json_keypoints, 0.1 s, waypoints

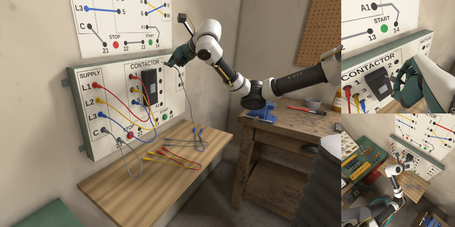R 483 -556 417, 66 -17 -73, -16 -98 8, 1, tips 19 34 107, 19 56 108, 6 45 63, -11 43 55, -22 42 50. Base. Camera 598 222 549, -14 -90 -41, -99 16 -2
{"arm": {"points": [404.4, -535.4, 505.0, 485.2, -545.3, 416.2, 481.8, -566.2, 417.9], "thumb": [18.5, 33.8, 106.6], "index": [18.8, 55.7, 108.2], "middle": [6.3, 44.6, 62.6], "ring": [-10.6, 42.8, 55.4], "little": [-22.4, 41.7, 50.5]}, "base": [0.0, 0.0, 0.000]}

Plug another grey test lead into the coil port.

{"arm": {"points": [397.8, -535.5, 508.1, 485.3, -551.0, 426.8, 480.1, -570.3, 427.4], "thumb": [19.5, 41.7, 102.9], "index": [20.6, 47.7, 104.1], "middle": [6.3, 44.7, 62.6], "ring": [-10.8, 43.0, 55.3], "little": [-22.0, 41.7, 50.4]}, "base": [-0.1, 0.1, 0.000]}
